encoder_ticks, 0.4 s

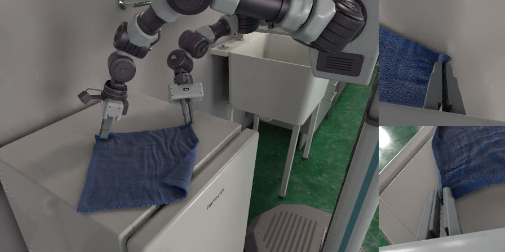R joints 85 -22 -117 47 -29 52 -126, 413 304 865, -51 57 -65, 75 66 0, 8. L joints -65 143 18 79 -36 9 0, 602 495 859, 24 25 -94, 74 -68 0, 4. Torso joints 685. Camera -1 1021 1335, 44 -75 -50, -86 -50 0
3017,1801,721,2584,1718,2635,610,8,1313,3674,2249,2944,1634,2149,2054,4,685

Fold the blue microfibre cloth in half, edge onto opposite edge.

3039,1823,732,2609,1715,2644,612,40,1312,3675,2249,2939,1633,2155,2053,6,685
